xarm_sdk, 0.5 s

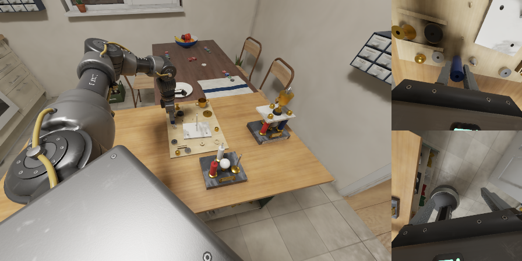R 527 -352 265, 0 0 -100, 0 -100 0, 110. L 500 568 60, 0 -1 -100, -62 -79 0, 28. Base. Head 41 48. Camera 110 52 639, 51 44 -74, 65 -76 0
right.set_servo_cartesian([527.3, -351.7, 265.0, -180.0, 0.0, 0.0])
right.set_gripper_position(850)
left.set_servo_cartesian([500.1, 567.9, 59.9, 179.8, -0.3, -38.0])
left.set_gripper_position(219)
base.move(0.0, 0.0, 0.0)
head.move(40.7, 47.8)

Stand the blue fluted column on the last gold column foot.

right.set_servo_cartesian([527.4, -352.0, 264.8, -180.0, 0.0, 0.0])
left.set_servo_cartesian([500.4, 567.9, 72.2, 179.8, -0.3, -38.0])
left.set_gripper_position(149)
